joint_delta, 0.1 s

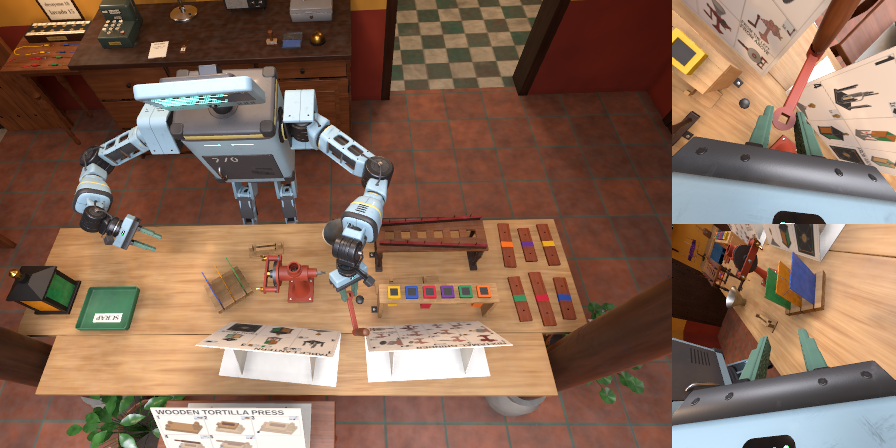R joints 25 69 -8 113 -63 69 -20, 398 -291 241, 13 80 -58, 69 -50 -53, 40. L joints 98 54 -75 80 76 -81 -121, 605 406 251, 30 0 -95, 54 -83 17, 29. Torso joints 479. Base. Camera 1059 432 1454, -51 -5 -86, -1 100 -5

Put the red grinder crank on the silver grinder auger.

L518492530463585420559471 B500500500
